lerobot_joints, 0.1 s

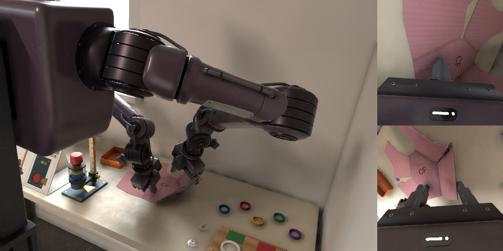R joints 66 59 -98 113 -45 -17 -26, 415 -153 96, 19 31 -93, -34 -87 -36, 73. L joints 65 2 -114 85 -57 -49 78, 407 -50 15, 45 -1 -89, 89 -1 45, 0. Torso joints 754. Base. Camera -348 -552 641, 83 42 -38, 48 -87 9
{"right_j1.pos": 66.0, "right_j2.pos": 59.4, "right_j3.pos": -97.8, "right_j4.pos": 113.1, "right_j5.pos": -45.3, "right_j6.pos": -17.5, "right_j7.pos": -25.6, "right_grip.pos": 66, "left_j1.pos": 65.0, "left_j2.pos": 2.2, "left_j3.pos": -114.3, "left_j4.pos": 84.8, "left_j5.pos": -56.8, "left_j6.pos": -48.9, "left_j7.pos": 78.1, "left_grip.pos": 0, "t1.pos": 753.7, "forward.pos": 0.0, "left.pos": 0.0, "turn_left.pos": 0.0}

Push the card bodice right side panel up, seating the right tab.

{"right_j1.pos": 65.7, "right_j2.pos": 60.6, "right_j3.pos": -97.3, "right_j4.pos": 114.3, "right_j5.pos": -43.1, "right_j6.pos": -16.8, "right_j7.pos": -26.5, "right_grip.pos": 66, "left_j1.pos": 64.5, "left_j2.pos": 2.0, "left_j3.pos": -115.2, "left_j4.pos": 83.6, "left_j5.pos": -55.2, "left_j6.pos": -48.1, "left_j7.pos": 77.1, "left_grip.pos": 0, "t1.pos": 752.9, "forward.pos": 0.1, "left.pos": -0.2, "turn_left.pos": 0.0}
